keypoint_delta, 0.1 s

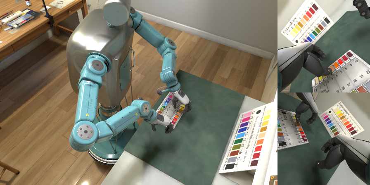R 120 980 610, 0 100 0, 100 0 -4, 44, tips 15 17 124, 21 76 125, 4 76 126. L 240 1017 767, 0 100 0, -85 0 52, 42, tips 15 -19 124, 21 -75 125, 4 -75 126. Base. Camera 1102, 1 75 66, 100 -1 0

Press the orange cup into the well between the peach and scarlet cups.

R500500500495500501504500500t500500500i500500500m500500500 L527464523496500502504500498t500501500i500499500m500499500 B500500500
